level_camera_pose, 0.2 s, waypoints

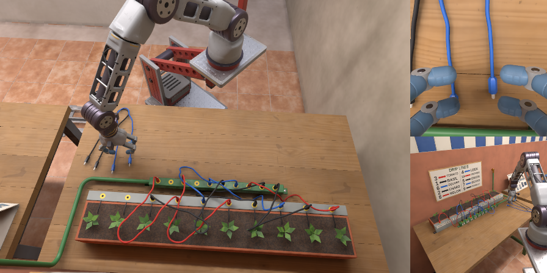R -323 882 437, 0 100 3, 100 0 2, 40, tips 19 -28 131, 18 28 131, -18 28 131, -18 -28 131. Base. Camera 939, 1 87 49, 100 -1 0
R419721359500600503600500502040t500500500i500500500m500500500r500500500 B500500500

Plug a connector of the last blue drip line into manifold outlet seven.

R419722358500600500599500511040t500500501r500499500
